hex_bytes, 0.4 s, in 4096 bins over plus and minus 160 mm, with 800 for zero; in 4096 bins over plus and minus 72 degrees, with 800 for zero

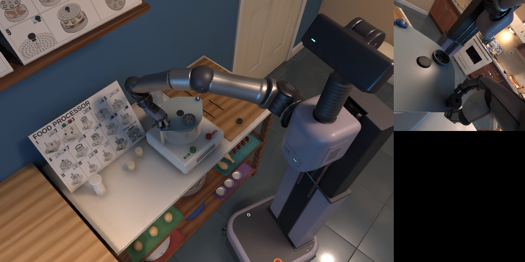R -145 1039 825, 0 100 0, 84 0 -55, 35, tips 13 15 105, 20 63 105, 6 63 105, -8 34 55. Base. Camera 1257, 0 80 61, 100 0 0

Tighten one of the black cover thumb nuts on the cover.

7FA8038028038088CAE3C7FF8788008007878007F8798801800800800800800800
